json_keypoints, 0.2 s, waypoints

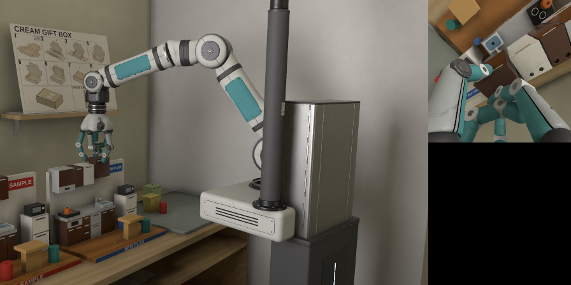R 585 276 265, 1 -1 -100, 99 15 1, 53, tips 0 -30 147, -13 4 121, 21 31 148, -21 30 148, 20 7 93. Base. Camera -687 1110 534, 66 -74 -14, -74 -67 3
{"arm": {"points": [583.1, 277.0, 385.3, 548.6, 270.6, 264.8, 621.1, 282.0, 265.8], "thumb": [0.0, -30.5, 147.2], "index": [-13.3, 4.1, 121.0], "middle": [20.6, 30.5, 148.2], "ring": [-20.9, 30.3, 148.1], "little": [20.1, 7.1, 92.5]}, "base": [0.0, 0.0, 0.000]}

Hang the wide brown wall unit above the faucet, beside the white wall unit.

{"arm": {"points": [584.1, 278.0, 383.1, 557.0, 272.8, 262.8, 614.7, 281.9, 263.5], "thumb": [0.0, -11.6, 138.2], "index": [-14.7, 4.9, 119.4], "middle": [15.2, 17.3, 143.8], "ring": [-16.7, 17.7, 144.1], "little": [20.2, 6.7, 93.8]}, "base": [0.1, 0.0, 0.000]}
